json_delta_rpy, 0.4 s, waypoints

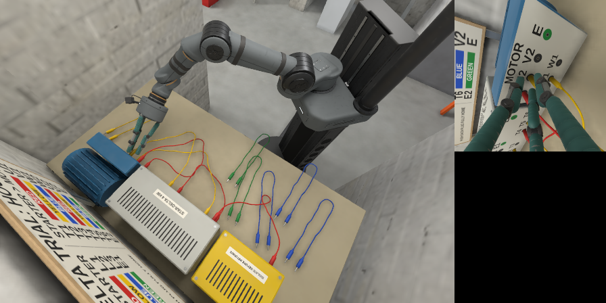R 825 90 131, 63 60 -50, 42 -80 -43, 24. Base. Camera 586 518 831, -13 -43 -90, -97 25 3

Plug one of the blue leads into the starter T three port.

{"arm": {"position": {"x": -43.7, "y": -9.4, "z": 40.0}, "rotation": {"roll": 0.0, "pitch": 0.0, "yaw": 0.1}, "grip": 0.23}}
